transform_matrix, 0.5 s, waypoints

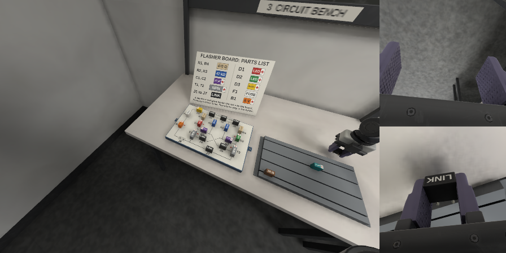R 188 -767 22, 0 -1 -100, -92 -40 0, 32. L 526 452 263, 0 0 -100, 64 -77 0, 94. Base. Head -25 52. Camera 228 -32 552, 56 -26 -79, -42 -91 0
right matrix: 0.401 -0.916 -0.002 0.188 -0.916 -0.401 -0.006 -0.767 0.005 0.005 -1.000 0.022; gripper: 0.032
left matrix: 0.768 0.641 0.004 0.526 0.641 -0.768 0.002 0.452 0.004 0.001 -1.000 0.263; gripper: 0.094
base: 0.000 0.000 0.000
head: -0.435 0.906

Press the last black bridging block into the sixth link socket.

right matrix: 0.396 -0.918 -0.002 0.189 -0.918 -0.396 -0.002 -0.769 0.001 0.003 -1.000 0.014; gripper: 0.000
left matrix: 0.768 0.641 0.004 0.525 0.641 -0.768 0.002 0.452 0.004 0.001 -1.000 0.264
head: -0.428 0.909
